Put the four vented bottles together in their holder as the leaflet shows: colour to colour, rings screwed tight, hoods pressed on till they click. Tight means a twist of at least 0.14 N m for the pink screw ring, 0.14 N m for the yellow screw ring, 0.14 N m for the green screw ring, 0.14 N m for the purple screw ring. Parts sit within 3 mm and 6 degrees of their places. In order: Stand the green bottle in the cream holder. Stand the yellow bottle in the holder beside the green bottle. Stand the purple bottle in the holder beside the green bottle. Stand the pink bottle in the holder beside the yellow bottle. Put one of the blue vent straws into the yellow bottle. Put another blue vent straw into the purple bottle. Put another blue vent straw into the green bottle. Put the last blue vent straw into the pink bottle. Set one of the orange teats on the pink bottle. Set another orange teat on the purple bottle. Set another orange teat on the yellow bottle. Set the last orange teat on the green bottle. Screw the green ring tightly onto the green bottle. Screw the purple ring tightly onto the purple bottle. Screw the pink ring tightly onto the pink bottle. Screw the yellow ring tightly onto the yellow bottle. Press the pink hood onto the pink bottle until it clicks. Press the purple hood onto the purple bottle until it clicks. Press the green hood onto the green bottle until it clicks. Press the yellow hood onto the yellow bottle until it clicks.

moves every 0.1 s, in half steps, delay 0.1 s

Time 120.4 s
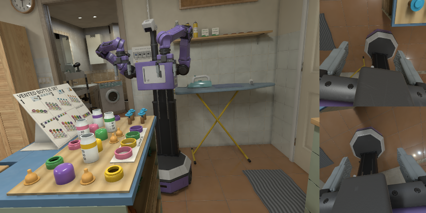C513 R430516590500600500404500530094e379465657 L508521538500600500404500529094e550449608

hold
B500500503
B500500512
B500500524
L503500500 B500500537
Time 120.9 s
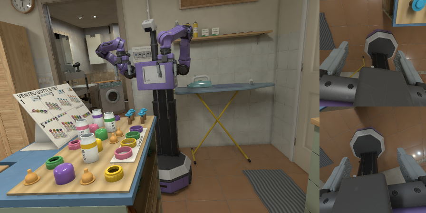C513 R432516589500600500404500528094e380465655 L510521538500600500404500528094e551449609

R504500499 B500500549
L506500500 B500500559
B500500568
R503498500 B500500575
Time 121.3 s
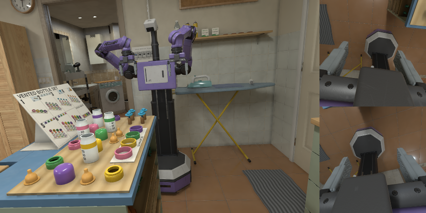C513 R444516581500600500401500514094e383465641 L529521542500600500401500514094e558448616

L501500501 B500500581
B500500584
B500500585
B500500585
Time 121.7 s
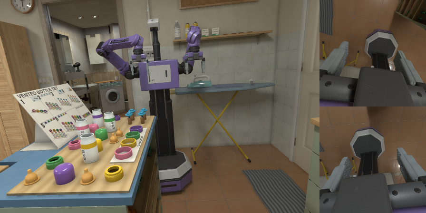C513 R467516572500600500400500492094e393465618 L558521553500600500400500492094e570448632

R500500500 B500500583
B500500579
B500500572
R499500501 B500500564
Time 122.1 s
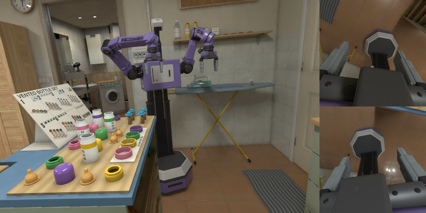C513 R493516569500600500405500468094e413465592 L586521573500600500406500467094e579448655

B500500555
B500500544
R497500500 B500500532
L497498497 B500500519
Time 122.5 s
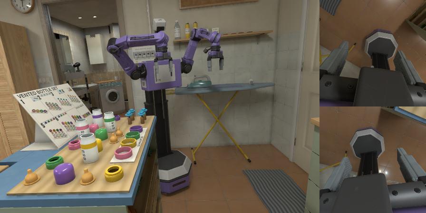C513 R507516570500600500410500456094e424465583 L599521586500600500411500455094e581448666

R496500499 B501500509
B507500504
L497500497 B518500506
B531500510
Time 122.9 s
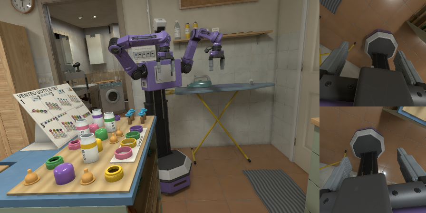C513 R509516569500600500411500454094e426465581 L600520587500600500411500454094e581449666

B542501515
B551501519
B560501522
L501500501 B566501523
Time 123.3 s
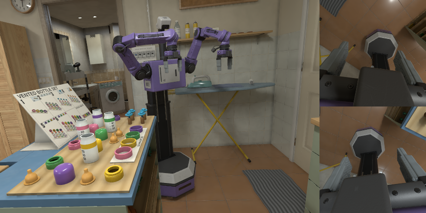C513 R522516554500600500413500450094e436465565 L613521576500600500414500450094e588449656

L501500501 B571502526
B572502527
B573502526
B570502525
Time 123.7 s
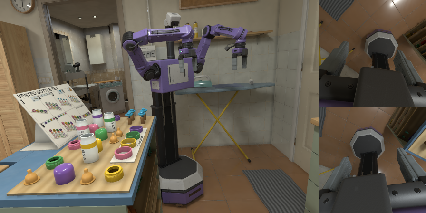C513 R544516532500600500417500444094e458465537 L633521560500600500417500444094e603448639

B567502524
B560501521
B552501518
L496498501 B542501515
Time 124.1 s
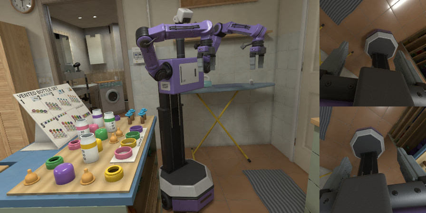C513 R566516513500600500421500439094e480465512 L653521547500600500421500439094e618448624

B531501512
B519500506
B508500501
B505500496
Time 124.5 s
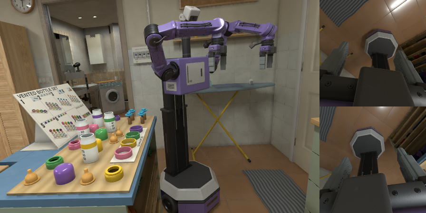C513 R577516505500600500423500437094e492465500 L663521541500600500423500436094e626449616

B510500489
B518500482
B525500473
R504504490 B532499465
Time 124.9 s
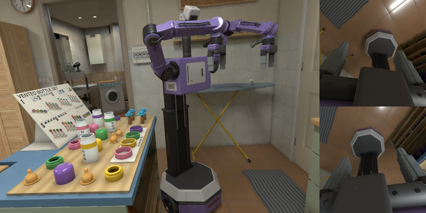C513 R575516502500600500421500439094e492465498 L662520535500600500421500439094e629448611

B539499457
L497498497 B546498451
B551498446
B557497440
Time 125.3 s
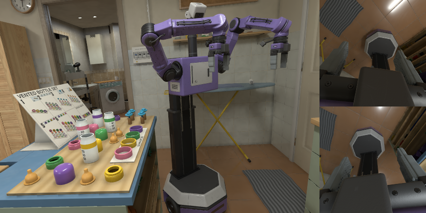C513 R572516485500600500414500449094e489465492 L663521507500600500414500449094e638448589

L500502494 B562496436
L499502496 B566496430
R497502497 B570495427
B573495424
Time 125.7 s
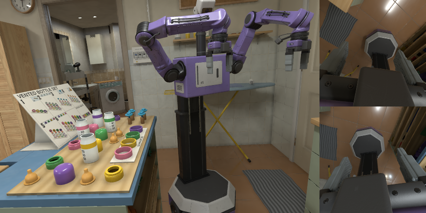C513 R564516460500600500406500465094e484465483 L657521466500600500406500465094e647449553

B576494420
B578494419
B580494417
B580494418
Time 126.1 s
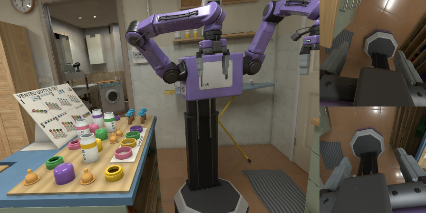C513 R548516433500600500401500487094e475465473 L640521418500600500401500487094e649449506

B580493417
B579493418
L496498501 B578494420
B576494424
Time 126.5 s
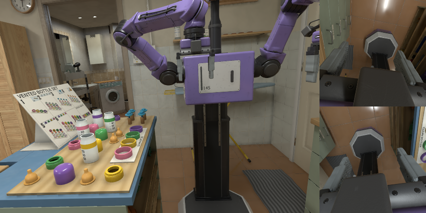C513 R525516409500600500401500510094e464465465 L611521373500600500400500510094e641449456

B573494425
B570495428
B566495434
B561496438
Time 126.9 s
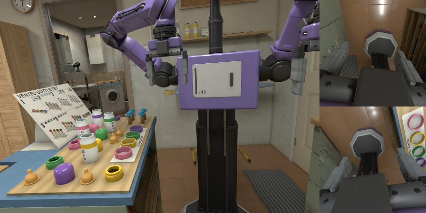C513 R501516392500600500405500531094e452465460 L577521339500600500405500530094e623449414

B556496442
L503498503 B550497449
B545497455
B538498462
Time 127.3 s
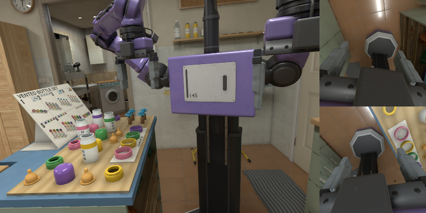C513 R479516383500600500411500545094e442465458 L547521318500600500411500545094e603449384

B532498469
L503498503 B525499477
R504498501 L504498504 B518499483
L506498503 B510499491
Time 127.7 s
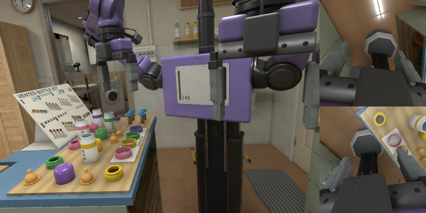C513 R467516379500600500415500553094e436465457 L529521309500600500415500553094e589449368

B503499494
B500499492
B500499482
B500499471
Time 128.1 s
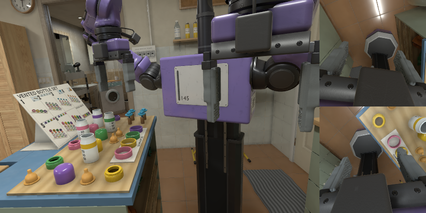C513 R466516379500600500416500554094e435465457 L527521308500600500416500554094e586449365

L494500500 B500499461
B500499453
R499498504 L497498503 B500499445
B500499438
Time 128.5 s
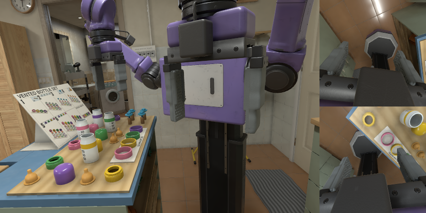C513 R458516391500600500424500565094e437465472 L509521312500600500424500564094e575449361

B500499431
R499500501 L499500501 B500499425
B500499420
B500499416
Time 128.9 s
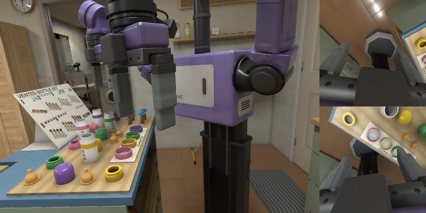C513 R450516407500600500436500577094e443465488 L486521321500600500436500577094e563449358

B500499413
R501500501 B500499411
R501500501 B500499410
L499500501 B500499411
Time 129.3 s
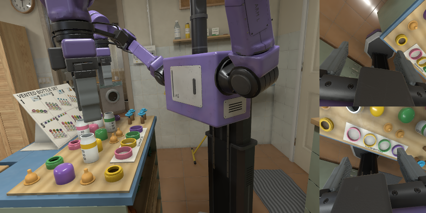C513 R444516432500600500457500590094e456465512 L458521340500600500456500590094e541449357

B499499413
B499499415
B499499419
B500498423
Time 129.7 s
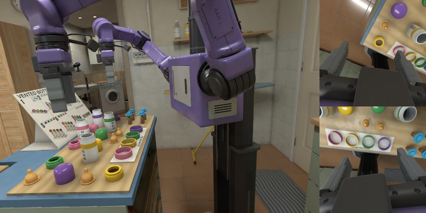C513 R444516461500600500482500598094e480465537 L434521368500600500482500598094e516449363

L501500499 B500498430
B499498437
B499498446
B499498453
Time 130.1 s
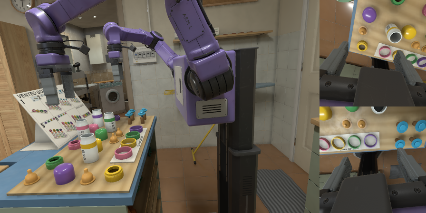C513 R448516477500600500498500600094e493465545 L423521387500600500497500600094e504449369

L503498497 B499498461
R500500497 B499498472
R499500496 B499498481
L501500496 B499498491
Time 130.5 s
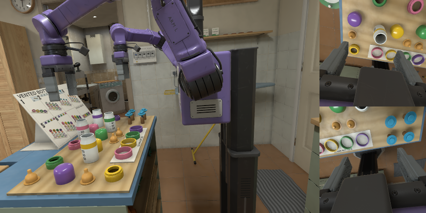C513 R452516488500600500508500600094e506465551 L418521401500600500508500600094e496449374

hold
hold
hold
hold
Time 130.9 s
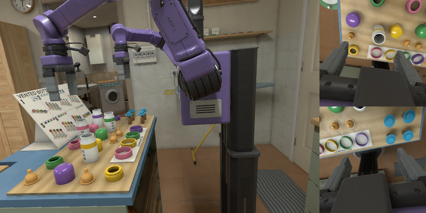C513 R453516487500600500509500600094e507465551 L418521401500600500509500600094e496448375

R492510500500504500500 B500500500
R482522498500508500500
R462544495500516500500
R445564492500524500478
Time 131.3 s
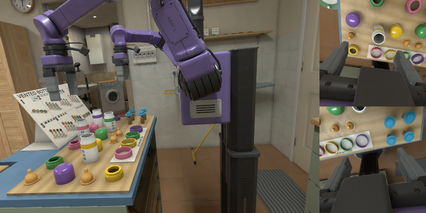C513 R450519487500600500513500599094e505466551 L418521401500600500509500600094e496448375

R429582491500532500500
R421592491500534500484
R421598491499536501500
R424600491499534501500
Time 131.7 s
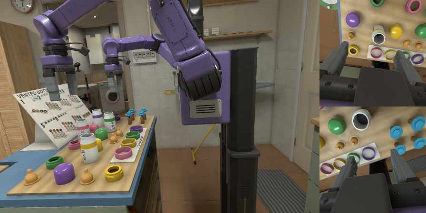C513 R439532486501600500530499595070e497469547 L418521401500600500509500600094e496448375

R432600491500530503500
R445596492500524503500
R463578494500516503500
R480556497499510501500
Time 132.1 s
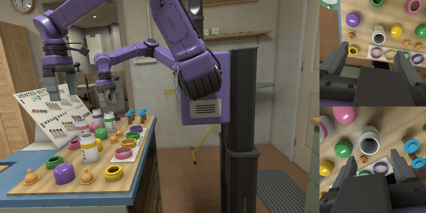C513 R427549485501600500546499589070e486476542 L418521401500600500509500600094e496448375

R492528500
R499512501
hold
hold
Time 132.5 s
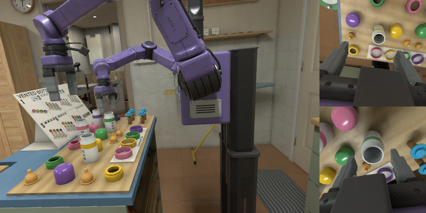C513 R425555485500600500549500587070e483479542 L418521401500600500509500600094e496448375

hold
R500506497
R501516499
R501532499
R501546499
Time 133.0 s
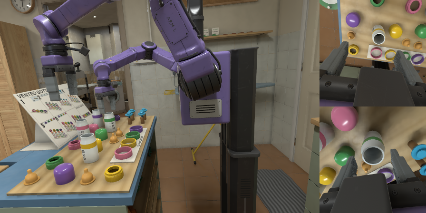C513 R426556484500600500548500588070e483480542 L418521401500600500509500600094e496448375

R500556500
R500558500
R500546500
R500532500
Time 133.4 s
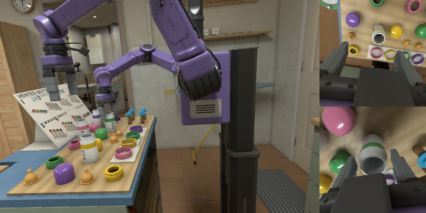C513 R426567484500600500548500587070e480484542 L418521401500600500509500600094e496448374

R500516500
R500506500501500501460
R500500500501500501460
R500500500500500500460
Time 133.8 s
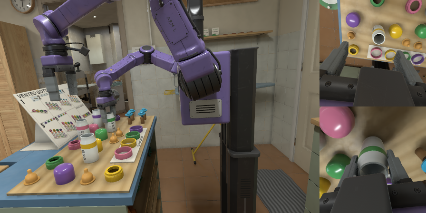C513 R426569484500600500548500587055e480485542 L418521401500600500509500600094e496448374

R500500500500500500490
R500498500500500500490 L501502501
R501486499500500500490 L507508504500506500500
R503470497 L514518511500516500476
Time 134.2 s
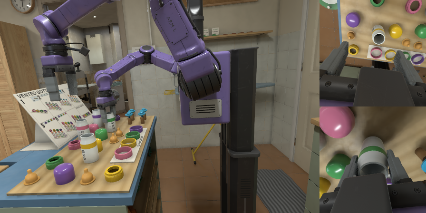C513 R426569484500600500548500587055e480485541 L418521401500600500509500600094e496448375

R514446486500502500500 L528538523500530500500
R530430473 L539560531500540500500
R554432450500504500500 L541588530500542500500
R573446431500504500500 L532608524500534500500
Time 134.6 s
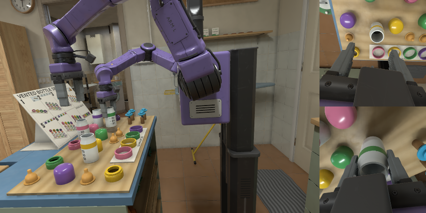C513 R428560482500600500549500587055e482482541 L423529405500600499526500596070e496448373

R586466416500506500500 L521618516500522500500
R591482410500506500500e500472466 L511616509500514500500
R593494409500508497500e493476459 L506592503
R594500410499506499500 L503564503
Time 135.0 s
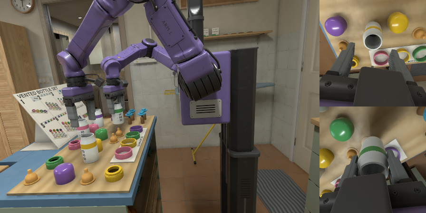C513 R443554467499600501552500585055e483476538 L426549408500600499540501592070e491451374

R588514416499506499500 L501530501501500501500
R580528427499506499500
R554536450 L501502499
R530534471
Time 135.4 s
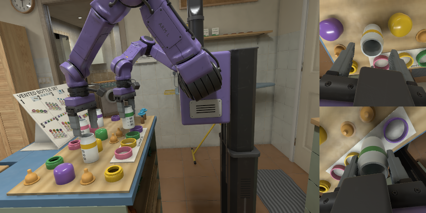C513 R459557452500600501556499583055e480474528 L427555408500600500540500591070e488453375

R511524489
hold
hold
hold
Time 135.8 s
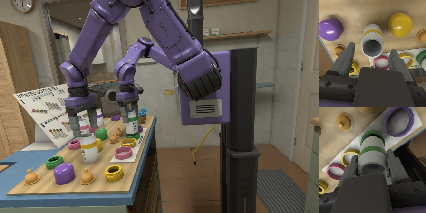C513 R460560450500600500556500583055e479475526 L427555408500600500540500591070e488453374

hold
L500506500
R497500500 L500516500
R497506500 L500532500
R499514501 L500546500
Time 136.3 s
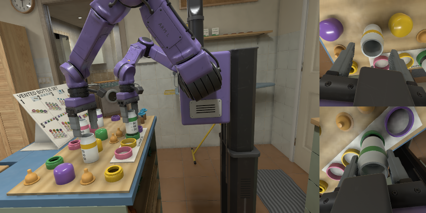C513 R460560450500600500556500583055e479475527 L427556408500600500540500592070e487453375

R500528500 L501556499e472520503
R500536500 L500558500
R500536500 L500546500
R500526500 L500532500
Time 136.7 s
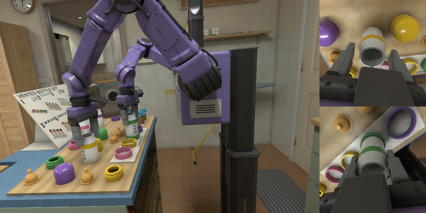C513 R460564450500600500556500583055e477477526 L427564408500600500540500592070e483456376

R500514500 L500516500
hold
hold
R500500500500500500515 L500498500500500500460
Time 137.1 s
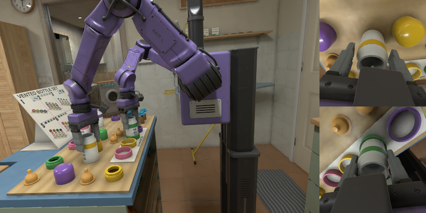C513 R460568450500600500556500583055e476478525 L427569408500600500540500592070e481458377

R500500500500500500511 L500498500500500500460
L500498500500500500460
L500500500500500500490
L500500500500500500490
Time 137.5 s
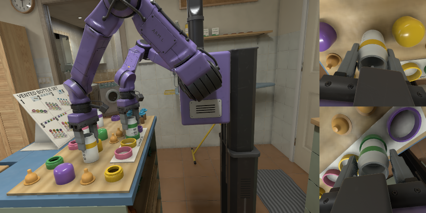C513 R460568450500600500556500583066e476478525 L427569408500600500540500591054e481457377

R500488500 L500500500500500500490
R500470500
R499438501
R496412504 L500496500
R486396514 L501486501
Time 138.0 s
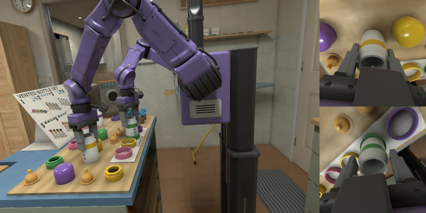C513 R460563451500600500556500583066e478477526 L427569408500600500540500591054e481458376

R474398525500502500500 L504470501
R459428541 L517448511500502500500
R446460553500504500500 L534432523500506500500
R429492570 L560436544500510500500
